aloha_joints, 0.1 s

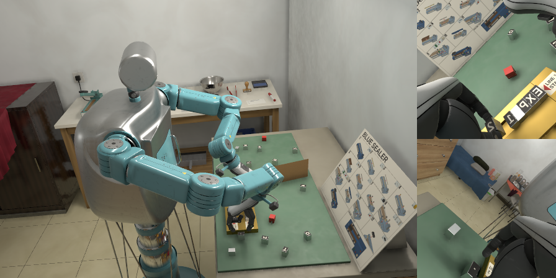R joints 86 25 -104 80 112 -97 -133, 401 -168 58, 1 -1 -100, -99 -12 -1, 23, tips 15 20 124, 15 73 125, 6 43 74. L joints 79 13 -96 109 43 -94 103, 410 -4 73, -13 -1 -99, -98 -11 14, 8, tips 16 -31 124, 16 -62 125, 6 -45 63. Torso joints 355. Base. Camera 498 -1062 912, -17 86 -48, 99 14 -10
[1.372, 0.229, -1.667, 1.905, 0.755, -1.639, 1.803, 0.08, 0.016, -0.031, 0.124, 0.016, -0.062, 0.125, 0.006, -0.045, 0.063, 1.509, 0.438, -1.810, 1.397, 1.954, -1.688, -2.318, 0.24, 0.015, 0.020, 0.124, 0.015, 0.073, 0.125, 0.006, 0.043, 0.074, 0.355, 0.000, 0.000, 0.000]

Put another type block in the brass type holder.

[1.364, 0.210, -1.665, 1.884, 0.753, -1.652, 1.826, 0.00, 0.017, -0.048, 0.118, 0.018, -0.045, 0.119, 0.006, -0.044, 0.063, 1.509, 0.438, -1.809, 1.398, 1.955, -1.687, -2.318, 0.24, 0.016, 0.021, 0.124, 0.015, 0.072, 0.125, 0.006, 0.043, 0.074, 0.355, 0.000, 0.000, 0.000]
